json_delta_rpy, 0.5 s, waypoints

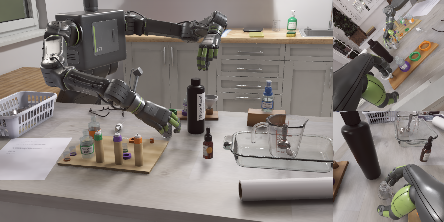R 637 -289 39, -13 63 -77, 99 14 -5, 55, tips 15 11 124, 24 81 125, 7 81 125, -10 41 61, -22 39 55. L 578 58 166, 5 -20 -98, -23 95 -21, 46, tips 15 -16 124, 24 -77 125, 6 -77 125, -10 -41 66, -21 -39 60. Base. Camera 1357 -1278 512, -56 77 -32, 81 58 -3

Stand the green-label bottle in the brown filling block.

{"right": {"position": {"x": -2.3, "y": -5.0, "z": 64.3}, "rotation": {"roll": -0.1, "pitch": -0.1, "yaw": -0.5}, "thumb": {"thumb_x": 0.0, "thumb_y": 0.3, "thumb_z": 0.0}, "index": {"index_x": 0.0, "index_y": 0.4, "index_z": 0.0}, "middle": {"middle_x": -0.1, "middle_y": -0.2, "middle_z": -0.1}, "ring": {"ring_x": 0.0, "ring_y": -0.9, "ring_z": 5.2}, "little": {"little_x": 0.4, "little_y": -0.5, "little_z": 4.2}}, "left": {"position": {"x": 0.1, "y": 0.6, "z": -0.1}, "rotation": {"roll": 0.1, "pitch": -0.2, "yaw": 0.1}, "thumb": {"thumb_x": -0.1, "thumb_y": -0.6, "thumb_z": 0.2}, "index": {"index_x": 0.0, "index_y": -0.1, "index_z": 0.0}, "middle": {"middle_x": -0.2, "middle_y": -0.9, "middle_z": 0.1}, "ring": {"ring_x": 0.0, "ring_y": 0.6, "ring_z": 0.3}, "little": {"little_x": 0.4, "little_y": 0.8, "little_z": 0.0}}, "base": {"forward": 0.0, "left": -0.2, "turn_left": 0.0}}
